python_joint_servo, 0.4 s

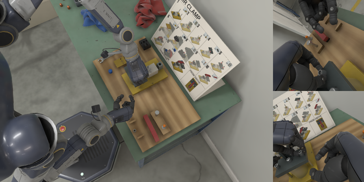R joints -18 -39 0 121 -12 -14 85, 373 -88 139, 50 73 -47, 82 -57 0, 10, tips 15 29 124, 15 64 125, 6 43 74, -10 40 66, -21 39 59. L joints 4 105 -147 82 17 21 61, 465 -37 118, 21 -5 -98, 24 97 0, 1, tips 16 -36 124, 16 -58 125, 6 -44 63, -10 -42 57, -22 -41 51. Torso joints 697. Base. Camera 267 -411 1049, 16 33 -93, 88 -48 -2
right.servo_j([-0.315, -0.682, -0.001, 2.110, -0.204, -0.249, 1.476])
right.gripper.move(0.010)
right.move_thumb(0.015, 0.029, 0.124)
right.move_index(0.015, 0.064, 0.125)
right.move_middle(0.006, 0.043, 0.074)
right.move_ring(-0.010, 0.040, 0.066)
right.move_little(-0.021, 0.039, 0.059)
left.servo_j([0.064, 1.831, -2.558, 1.430, 0.296, 0.372, 1.061])
left.gripper.move(0.001)
left.move_thumb(0.016, -0.036, 0.124)
left.move_index(0.016, -0.058, 0.125)
left.move_middle(0.006, -0.044, 0.063)
left.move_ring(-0.010, -0.042, 0.057)
left.move_little(-0.022, -0.041, 0.051)
torso.move(0.697)
base.move(0.000, 0.000, 0.000)

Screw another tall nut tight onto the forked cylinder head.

right.servo_j([-0.317, -0.681, 0.000, 2.112, -0.203, -0.252, 1.475])
right.move_thumb(0.015, 0.030, 0.124)
right.move_ring(-0.010, 0.040, 0.065)
left.servo_j([0.074, 1.832, -2.542, 1.445, 0.266, 0.342, 1.108])
left.gripper.move(0.000)
left.move_thumb(0.016, -0.039, 0.123)
left.move_index(0.017, -0.055, 0.124)
left.move_middle(0.006, -0.045, 0.062)
left.move_little(-0.021, -0.041, 0.051)
